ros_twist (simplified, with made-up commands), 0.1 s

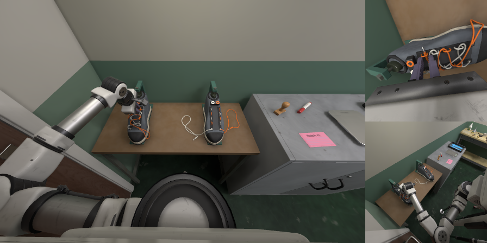R 713 252 138, 44 0 -90, -90 -1 -44, 15. Base. Camera 246 1 602, 63 1 -77, 1 -100 0

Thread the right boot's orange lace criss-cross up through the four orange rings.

twist: {linear: {x: -0.033, y: 0.004, z: 0.057}, angular: {x: 0.00, y: 0.00, z: 0.00}}
gripper: {position: 0.015}
cmd_vel: {linear: {x: 0.000, y: 0.000}, angular: {z: 0.00}}
